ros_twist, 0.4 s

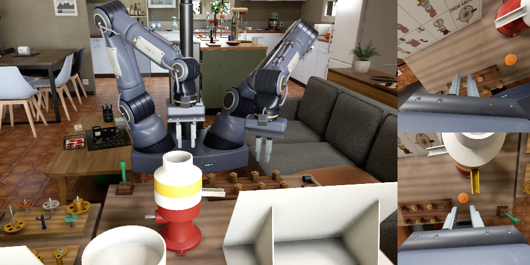R 358 -39 222, 9 0 -100, -2 -100 0, 30. L 442 179 202, 0 0 -100, -50 -86 0, 14. Base. Camera 1280 -121 614, -93 12 -36, 13 99 0

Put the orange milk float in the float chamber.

right_twist: {linear: {x: -0.042, y: 0.010, z: -0.225}, angular: {x: -0.01, y: -0.10, z: 0.03}}
right_gripper: {position: 0.030}
left_twist: {linear: {x: 0.000, y: 0.000, z: 0.000}, angular: {x: 0.00, y: 0.00, z: 0.00}}
left_gripper: {position: 0.014}
cmd_vel: {linear: {x: 0.000, y: 0.000}, angular: {z: 0.000}}
